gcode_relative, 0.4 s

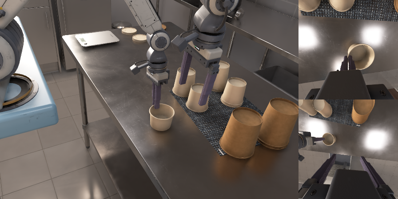R 703 -256 264, 0 10 -99, 0 -99 -10, 80. L 730 -48 65, 0 -10 -100, 0 -100 10, 2. Camera 311 -696 638, 42 70 -58, 88 -48 6

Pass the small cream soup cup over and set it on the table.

T1 G91 G1 X-1.5 Y-3.9 Z1.8
T2 G91 G1 X0.2 Y-0.1 Z-3.5 A0.0 B0.0 C0.0 S0.0
